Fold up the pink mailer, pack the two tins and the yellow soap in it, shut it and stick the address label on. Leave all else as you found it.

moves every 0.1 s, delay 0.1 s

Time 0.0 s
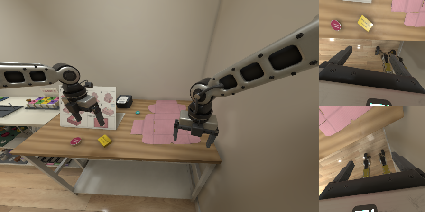C535 R532588314500600500597500477110e568487272 L424584336499600500597501476110e385514278

hold
B500500502
B500500508
B500500516
B500500523
B500500530
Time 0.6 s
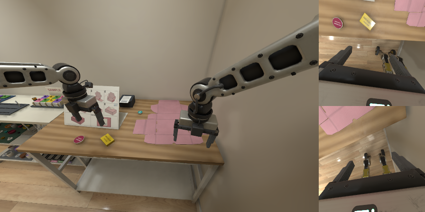C535 R532588314500600500597500476110e568487272 L424584336499600500597501476110e385514278

R499500500 L499500499 B500500538
B500500545
B500500551
B500500557
B500500562
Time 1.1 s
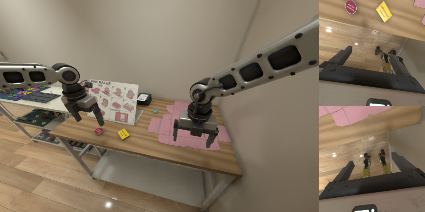C535 R531588314500600500597500476110e568487273 L424584336499600500597501476110e385515277

L499500500 B500500567
B500500571
B500500574
B500500577
B500500579
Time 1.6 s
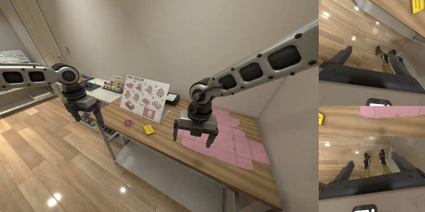C535 R531588314500600500597500476110e568487273 L424584336500600500597500476110e385515277

R499500500 B500500580
B500500581
B500500581
B500500580
B500500578
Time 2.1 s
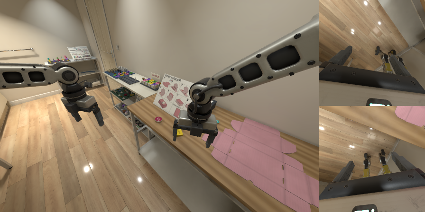C535 R531588314500600500597500476110e568487273 L424584336500600500597500476110e385515277

B500500576
B500500573
B500500569
B500500565
R501500500 B500500560
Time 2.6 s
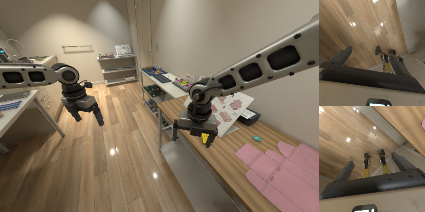C535 R531588314500600500597500476110e568487273 L424584336500600500597500476110e385515277

B500500554
B500500548
L501500500 B500500541
B500500534
B500500527
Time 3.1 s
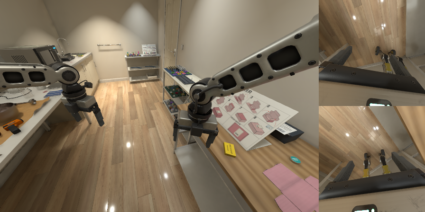C535 R531588314500600500597500476110e568487273 L424584336500600500597500476110e385515277

R501500500 B500500520
B500500513
R501500500 L501500501
B507500500
B520500499
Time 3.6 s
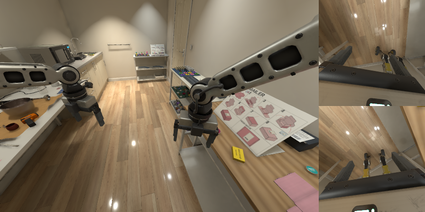C535 R532588314500600500597500476110e568487273 L424584337500600500597501476110e386514278

B534500500
B545500500
B553500500
B558500500
B560500499
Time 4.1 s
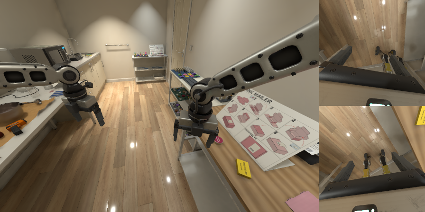C535 R532588314500600500597500476110e568487273 L424584336499600500597501476110e385514278

B558500499
B553500500
B544500500
B533500500
B520500500
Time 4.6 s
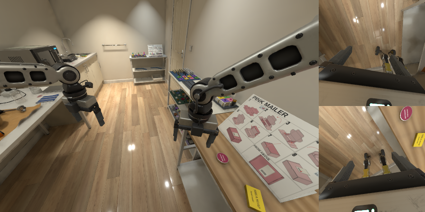C535 R532589314500600500597500476110e568487272 L424584336499600500597501476110e385514277

B508500499
B500500495
B498500488
B499500479
L501500501 B501500471
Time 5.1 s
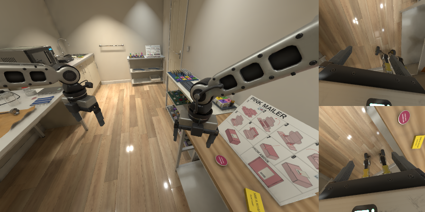C535 R532588314500600500597500476110e568487273 L424584336499600500597501476110e386514278

R501500500 B501500464
L501500500 B501500457
L501500500 B500500449
R501500500 B500500443
B500500438
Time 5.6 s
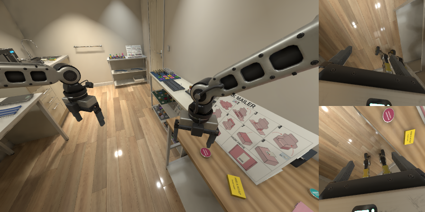C535 R532588314500600500597500476110e569487272 L425584337499600500597501476110e386514278

B500500433
B500500429
L501500500 B500500426
B500500423
B500500420
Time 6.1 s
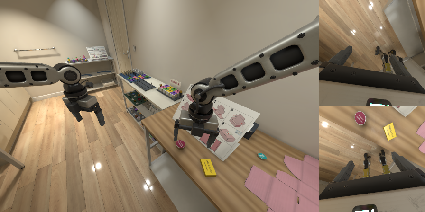C535 R532588314500600500597500476110e569487272 L425584337499600500597501476110e386514278

B500500419
B500500420
B500500421
B500500422
B500500423
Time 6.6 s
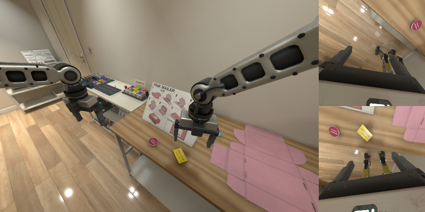C535 R532588314500600500597500476110e569487272 L425584337499600500597501476110e386514278

B500500427
B500500431
B500500436
B500500441
L499500500 B500500447
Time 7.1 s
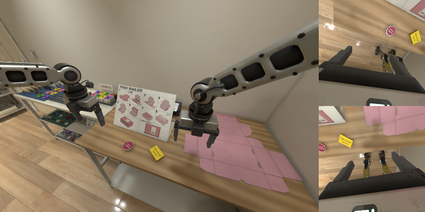C535 R532588314500600500597500476110e569487272 L425584337499600500597501476110e386514278

B500500453
B500500461
B500500468
R499500500 B500500476
L499500499 B500500484
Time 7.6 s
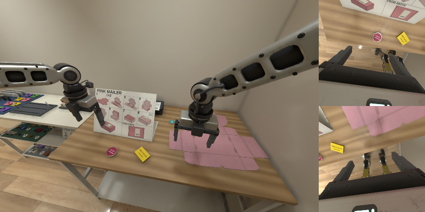C535 R532588314500600500597500476110e568487272 L425584337499600500597501476110e386514278

R499500500 B500500492
hold
hold
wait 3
L499500500
L497500499500499500500
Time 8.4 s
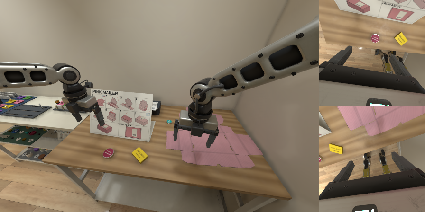C535 R532588314500600500597500476110e568487272 L424584336499600500597501476110e385514278

L494501499501498501500
L491502498501497501500e496501493
L489502497501496501500e496500492
L488503496501495501500e493504489
L487504495502495501500e493506489
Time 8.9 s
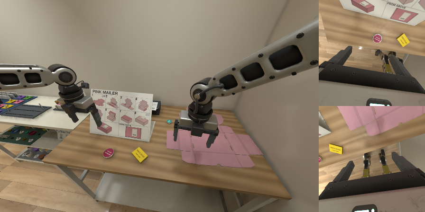C535 R532588314500600500597500476110e568487272 L420585335498600502598502482110e383516274

L487506495502495500500e493508489
L488508494501495500500e493510489
L490509493501495500500e493512489
L493511493502494500500e493514489
L496512494502495499500
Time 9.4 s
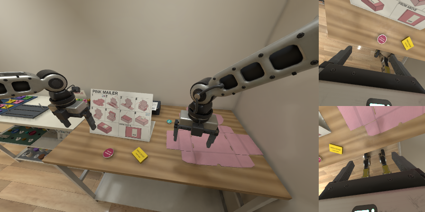C535 R532588314500600500597500476110e568487272 L414589332498600505600503492110e379522267

L500514495501496498500e495516493
L504515495501497498500e496518495
L509515496502498498500e497522497
L514514498502499498500e497523500
L517514500502501498500
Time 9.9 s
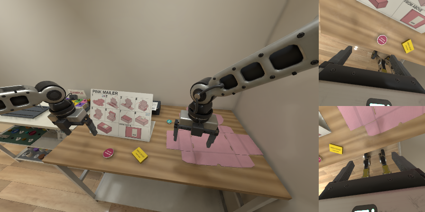C535 R532588314500600500597500476110e568487272 L416597329501600508600499498110e377533265

L521513501502502498500
L524510502503502498500e503520508
L526508503503503498500e505513512
L527506505503504499500e505511513
L527504505504505499500e507511514
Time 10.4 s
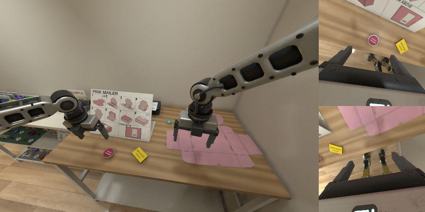C535 R532588314500600500597500476110e568487273 L429603331505599513600496494110e379543270

L526502504504505500500e507508514
L525500504504505500500e507506514
L524499504504505500500e508506514
L521498504504505501500e507503513
L518498504504505501500e506499512
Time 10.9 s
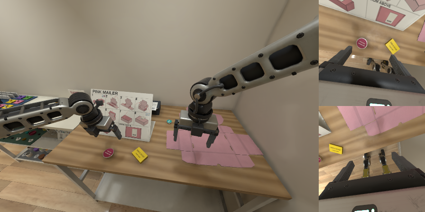C535 R532588314500600500597500476110e568487272 L443604333506598520599497484110e383546278

L515498503503504501500e505499510
L512497503503503501500e505501508
L509498502502503500500e504500506
L507499501501502500500e502500504
L504499501501501500500e502500503
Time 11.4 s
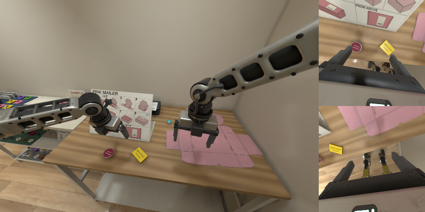C535 R532588314500600500597500476110e568487272 L450602335506597524597499477110e386546283

hold
hold
hold
R499500500
R494501502500501503500
R485503504501504507500
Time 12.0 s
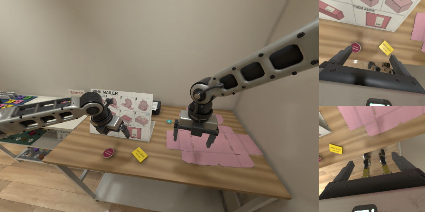C535 R531588314500600500597500476110e569487273 L450602335506597525597500476110e386546283

R476504507501507512500
R466502511501510518500e517518510
R460500515501514523500e523525512
R456496520501518527500e525529512
R456489526500522531500e527535511
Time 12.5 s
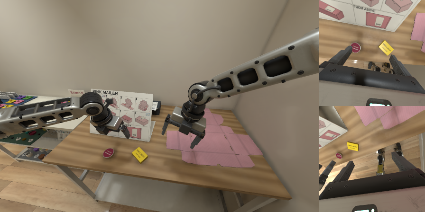C535 R514589320469595505586531458110e577498278 L450602335506597525597500476110e386546283

R461482534498526534500e529540509
R472478541496530536500e529544506
R487475549494533537500e530548502
R505475555493535537500e530549497
R524478558492537537500e528549493
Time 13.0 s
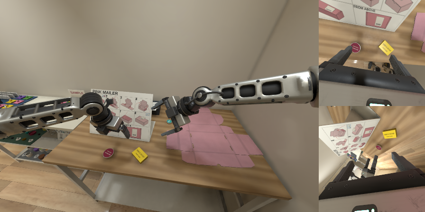C535 R499578342426559531518562424110e593522281 L450602335506597525597500476110e386546283

R543484558491538536500e526547489
R559493554491537533500e524545485
R569501547492536529500e522543481
R574508538493534526500e518537481
R574514528494530522500e515531481
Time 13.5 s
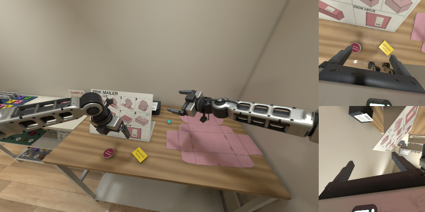C535 R528574370438523575433533434110e605545273 L450602335506597525597500476110e386546283

R569514520496526519500e513525481
R559514512497521514500e510518484
R544511506498515510500e507513488
R528507503499510506500
R513504501
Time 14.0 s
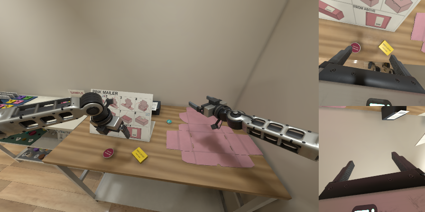C535 R559581378467515593406506466110e610554265 L450602335506597525597500476110e386546283

hold
R499500500500500500500
hold
hold
R500500500
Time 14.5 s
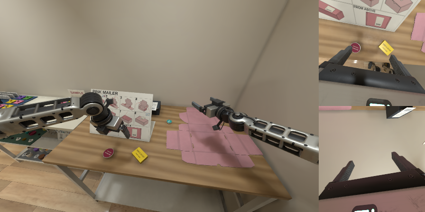C535 R561581379469515594405505468110e610555265 L450602335506597525597500476110e386546283

hold
R500499501500501502500
R501498502499503507500
R502496504498504512500
R504494505498506518500
R507493506497509525500
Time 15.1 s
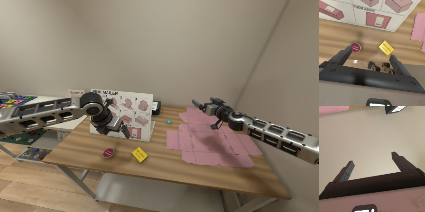C535 R562580380472512595404487474110e609557265 L450602335506597525597500476110e386546283

R510493507495511530500
R514494508495512535500
R519497507494514541500
R525503505493516545500e491524495
R530508503493518548500
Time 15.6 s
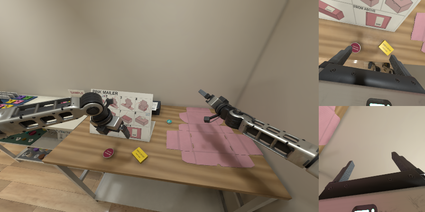C535 R571577384490510599435424501110e606567263 L450602335506597525597500476110e386546283

R534514501493519551500
R536515501495521551500
R536518500495523549500e481524498
R535523498494524549500e479523499 L500500500
R533532494494524548500e479521499
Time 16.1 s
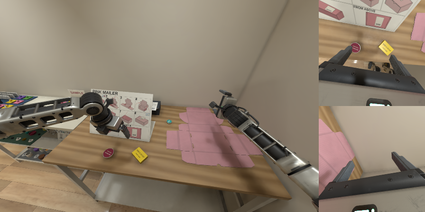C535 R591587384516525596531407519110e597579261 L450602335506597525597500476110e386546283

R528540489493524547500e479519498
R521543487492523544500e477517500
R511542489490521537500e473513506
R500541491488518530500e470507512 L500500500
R489540491486514525500e470504513
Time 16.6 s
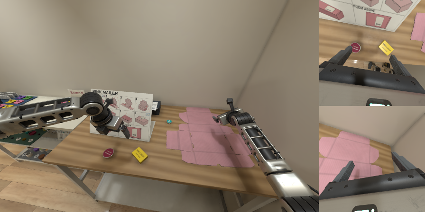C535 R600610378522557579592460503110e584587263 L450602335506597525597500476110e386546283

R480538490486511522500e472502512
R476534490487509520500e475500510
R475528490489506517500e479500508
R478522491491504513500e484500505
R483516493494503510500e489500503
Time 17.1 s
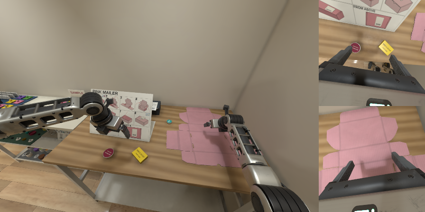C535 R588628373507579561600495494110e571588268 L450602335506597525597500476110e386546283

R490508496497501505500
R496504498498500502500
hold
hold
hold
R501515500501500499475
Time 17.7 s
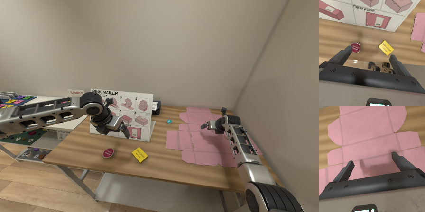C535 R585630372504581558600500493110e570588269 L450602335506597525597500476110e386546283

R501529501
R500528500
R500516501
R500512500
R500510500
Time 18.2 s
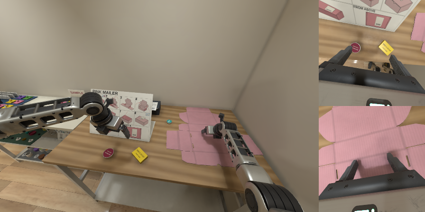C535 R585641372505581559600500493085e569587269 L450602335506597525597500476110e386546283

R500507500
R500507499
hold
hold
R494507485495500500500 L500500501500500500475
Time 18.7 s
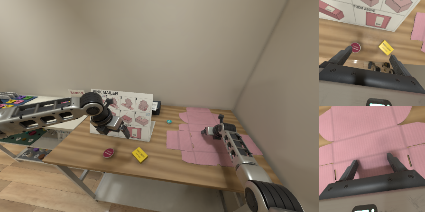C535 R585642372505580560600500493085e569587270 L450602335506597525597500476110e386546283

R487508469492501501500
R484508461491502501500
R484508460490502501500
R484509461490502501500
R484508461489502501500
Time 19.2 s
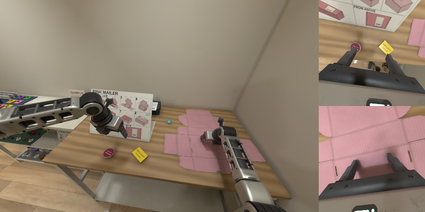C535 R579642357505586550599500490085e565598257 L450602335506597525597500476085e386546283

R483509459489502501500
R484509460490501501500 L505501500
R484509460489501502500 L526507500500499500500
R484509460489502502500 L549514501500498501500
R484509460488502502500 L559517501500498501500
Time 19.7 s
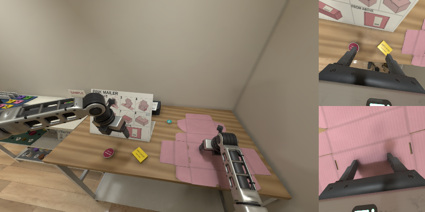C535 R571642338505593537599500486085e561604246 L458604335506597525597500477085e393552291

R485508461489502501500 L560517501500498500500
R489504474492501501500 L559516501500497500500
R496498488 L559516500e553517527
R501484490498499501500 L560516501500498500500
R504471484502500501500 L560516501500498499500
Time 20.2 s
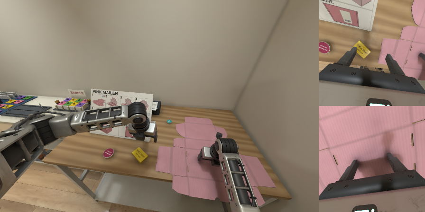C535 R566641324504596526599500484085e559606240 L491614335504597525598501482085e422563307

R508482468505500502500 L559516500501498499500
R512501452507500503500e499510445 L559516500501498500500
R514509445508500504500 L559518499500498500500
R514510444508500504500 L558520498
R514510445508500504500 L556525495e556505491
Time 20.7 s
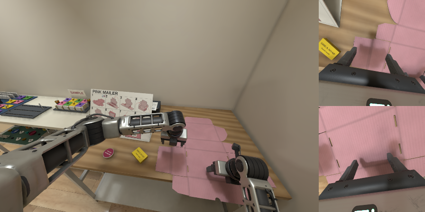C535 R572637302499593538599507485085e559610211 L524623336503597525599501486085e455570309

R514510445509500504500 L554527494501500499500
R513509446509500504500 L553527493
R513508450508500503500 L550526493
R509506468505500502500 L531516496
L510506499
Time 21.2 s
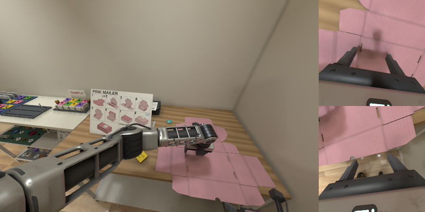C535 R579642274493585551598516487085e557598177 L553637332503597525599501487085e483571299

hold
hold
hold
hold
hold
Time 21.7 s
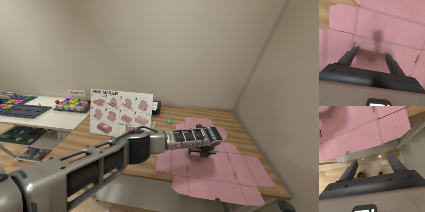C535 R580643273492585552598517487085e557598177 L554638332503597526599500486085e483571298

R500500500
R500500499500500500460 L500501500
R500500499500500500460 L501505498500499500500
R500500500500500500460 L502510495
R500500500500500500460 L502511496
R500501502500500500460 L501510499
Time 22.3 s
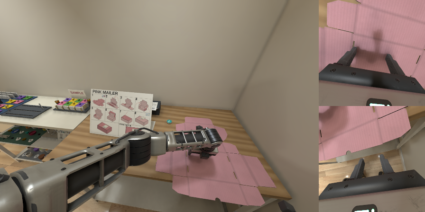C535 R580643273492585552598517487024e557598177 L554641331503597526599500487085e485572297

R500512510e498507512 L500509500
R500523519499499501500e500512521 L500510500
R500515521498499501500 L500512500
R502499518497500500500 L500516500
R503485513496500500500 L500517500
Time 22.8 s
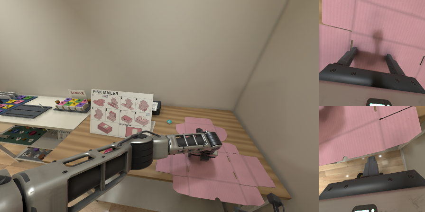C535 R580648281491586551598517487000e559603187 L555643331503596527599500487085e487573296

R502476511495499501500
R502473516494498501500
R502474521494498502500 L499517499498500500500
R503477525495499502500
R503482527495499501500
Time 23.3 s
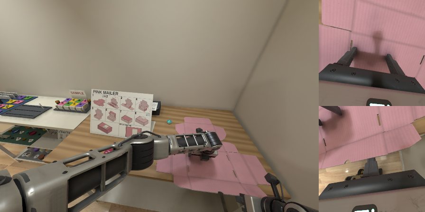C535 R581636287489591540598517487000e568607202 L555643332503596527599500488085e487573296

R504489530495499500500
R505494532496499501500
R505501532497500501500
R505507531498500500500
R504510527498500500500
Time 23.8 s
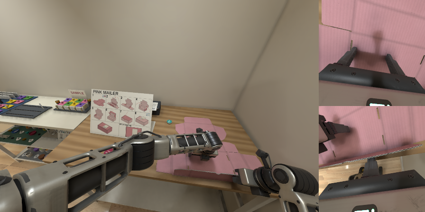C535 R583632302488594532598517487000e574608221 L555643332503596527599500488085e487573296

R503513521
R503516516499500501500
R502517512499499501500
R502519509
R502523509499500500500
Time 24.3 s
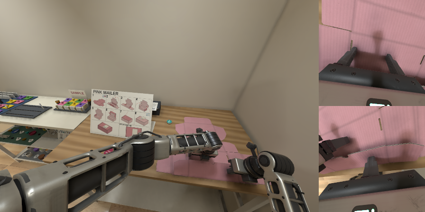C535 R584637310487594530598518488000e575607228 L555643333503596527599500488085e488573296

R502523508
R502521507
R502520506
hold
hold
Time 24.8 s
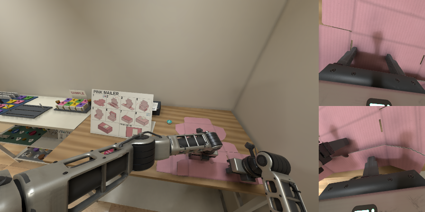C535 R584639311487594531598517488000e575607228 L555643333503596528599500488085e488573296

hold
hold
hold
hold
hold
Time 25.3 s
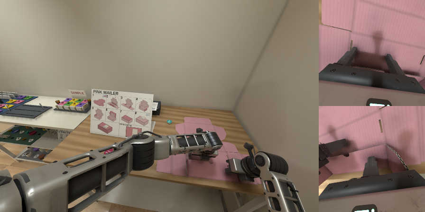C535 R584640312487594530598517488000e575607228 L555643332503596527599500488085e488573296

hold
hold
hold
hold
hold
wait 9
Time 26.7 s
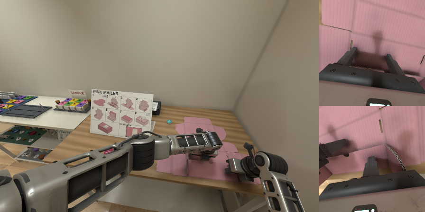C535 R584640312487594530598517488000e575607228 L555643332503596527599500488085e488573296

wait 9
R501498496499500500540
R500485491500501500540e497502494
R502474489500501500540
R507468492499500500530
R517472508497499500500
